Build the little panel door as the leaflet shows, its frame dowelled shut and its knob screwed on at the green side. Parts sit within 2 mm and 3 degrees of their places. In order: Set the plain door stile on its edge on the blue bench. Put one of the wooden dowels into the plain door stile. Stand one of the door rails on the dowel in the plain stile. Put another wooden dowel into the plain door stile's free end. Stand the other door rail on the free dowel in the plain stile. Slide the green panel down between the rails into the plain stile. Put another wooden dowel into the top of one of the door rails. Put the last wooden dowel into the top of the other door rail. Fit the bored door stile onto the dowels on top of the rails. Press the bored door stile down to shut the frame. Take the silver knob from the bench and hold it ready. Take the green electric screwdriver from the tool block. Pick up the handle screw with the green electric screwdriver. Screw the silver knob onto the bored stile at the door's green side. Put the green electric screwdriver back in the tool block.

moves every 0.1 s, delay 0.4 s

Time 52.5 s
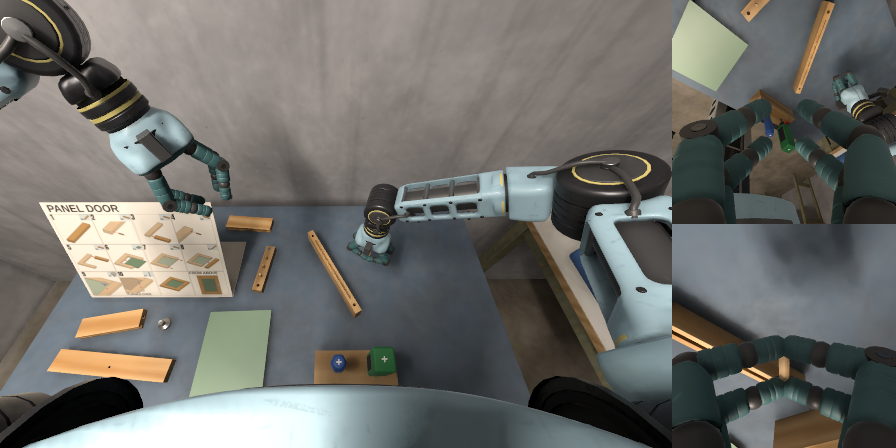C555 R522648327497600500590503457000t519495608i519506608m481506608r481494608e586556300 L454572312535593496565479573020t519518631i519482631m481482631r481518631e381544264 E500555

R482422494480532545500 L547509511481476476500
R481422494476531546500 L530505506487484484500
R480423495472528546500
R480424495469525546500
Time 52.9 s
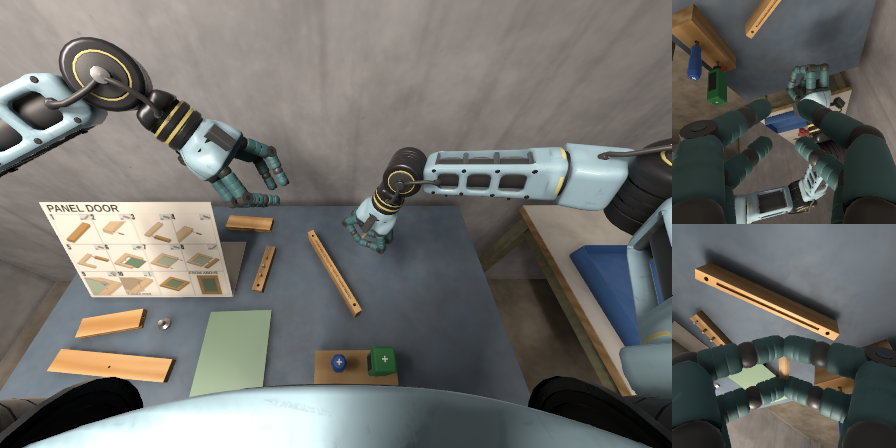C555 R515624325468595495574521437000t519495608i519506608m481506608r481494608e598550294 L475575318567574497522485596020t519518631i519482631m481482631r481518631e384548269 E500555

R481426496468522546500
R483435496471518541500 L500500500
R487447497476515534500
R492466498484510523500
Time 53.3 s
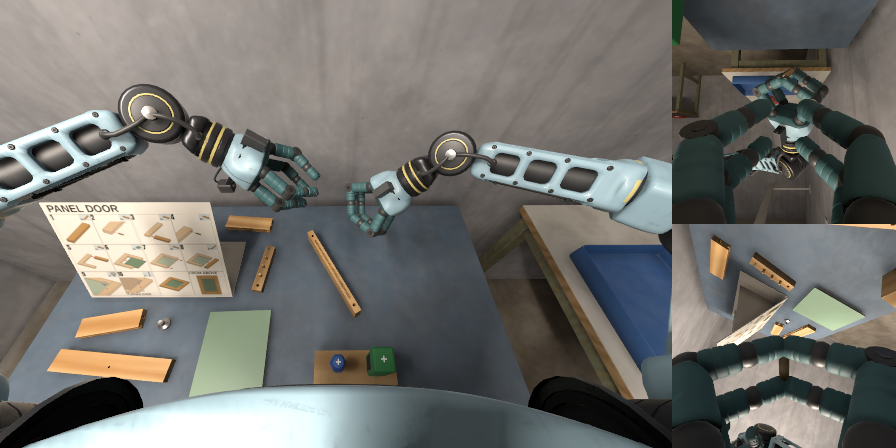C555 R507599323427568493536529411000t519495608i519506608m481506608r481494608e610553283 L487577321581558501499499600020t519518631i519482631m481482631r481518631e385552271 E500555

R496482499t500502498m500498500r500502499
R498493499496502506500
hold
hold
